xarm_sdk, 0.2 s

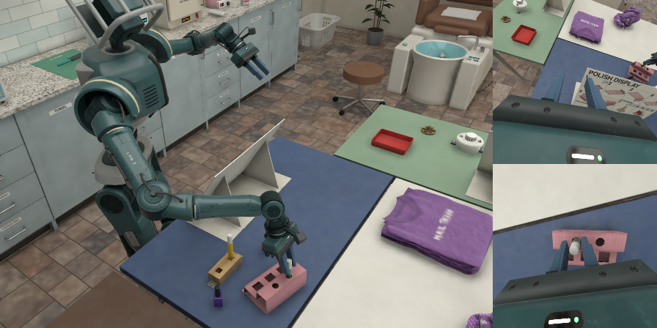R 577 -442 905, 26 -15 -95, -52 -85 0, 25. L 474 216 1195, 72 -34 -61, -43 -90 0, 40. Base. Camera 535 -1245 1841, -7 81 -59, 100 8 -2
right.set_servo_cartesian([577.4, -442.0, 904.8, -179.8, -17.4, -31.4])
right.set_gripper_position(191)
left.set_servo_cartesian([473.9, 216.3, 1194.6, -179.5, -52.3, -25.9])
left.set_gripper_position(307)
base.move(0.0, 0.0, 0.0)

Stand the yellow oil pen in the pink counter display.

right.set_servo_cartesian([574.9, -440.4, 919.8, -179.8, -17.4, -31.4])
left.set_servo_cartesian([473.9, 216.3, 1194.5, -179.5, -52.3, -25.9])
base.move(0.1, 0.2, 0.0)
